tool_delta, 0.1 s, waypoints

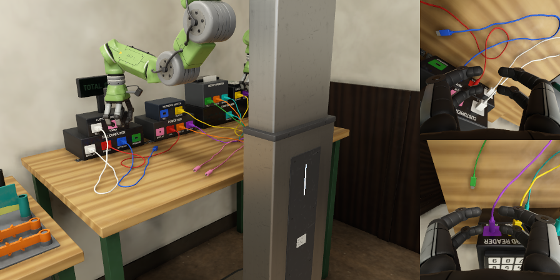R 203 332 1788, 1 100 0, -74 1 -67, 26, tips 18 -21 131, 18 21 131, -18 24 132, -18 -21 131. L -325 343 1241, -1 100 -2, -21 -2 -98, 24, tips 18 20 131, 18 -19 131, -18 -20 131, -18 20 130. Base. Camera 477, -1 31 95, 100 2 0

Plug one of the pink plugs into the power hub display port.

R594462495499500500503t501499500i500501500m500498499r500498500 L632490542502502427499t500499501i500500500m500500500r500500501 B500501500
